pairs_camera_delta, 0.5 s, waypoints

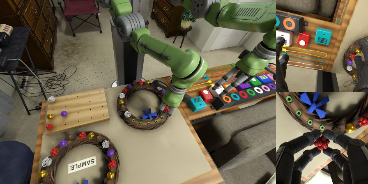R 129 75 557, -6 59 81, 49 -69 54, 3, tips 19 -9 147, 18 10 146, -18 8 147, -18 -10 147. L 384 -32 510, -6 58 81, -88 36 -32, 126, tips 18 74 147, 18 -74 147, -18 -74 147, -18 74 147. Base. Camera 627, 6 -59 -81

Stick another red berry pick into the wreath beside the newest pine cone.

R: position x=-2 y=+10 z=+14 rotation rx=+0.2 ry=-1.8 rz=-2.4 grip=-3 thumb thumb_x=+0 thumb_y=+5 thumb_z=-2 index index_x=+0 index_y=-7 index_z=-3 middle middle_x=+0 middle_y=-8 middle_z=-4 ring ring_x=+0 ring_y=+7 ring_z=-3 | L: position x=+0 y=+0 z=+0
